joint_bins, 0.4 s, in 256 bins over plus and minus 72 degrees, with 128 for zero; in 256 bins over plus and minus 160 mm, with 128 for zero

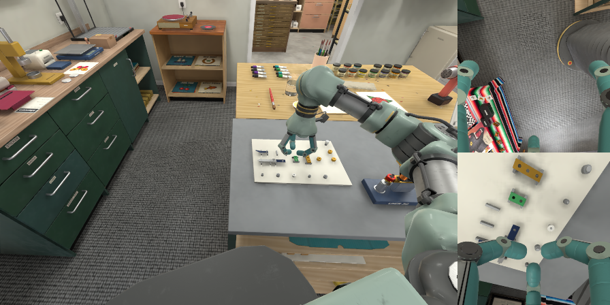R joints 67 58 -60 93 130 -130 -77, 480 -381 93, -8 6 -99, -91 40 10, 21, tips 0 -18 133, 16 9 132, -16 9 132. L joints 3 135 5 100 -79 109 -115, 336 443 398, 0 0 -100, 0 -100 0, 142, tips 0 82 147, 71 -41 147, -71 -41 147. Torso joints 409. Base. Head -18 45. Camera 102 -26 566, 67 -22 -71, -31 -95 0

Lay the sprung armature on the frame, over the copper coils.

125 111 127 114 118 130 123 37 128 128 128 128 128 128 128 128 128 128 128 128 128 128 128 128 255 128 128 128 128 128 128 128 128 128 128 128 128 128 128 128
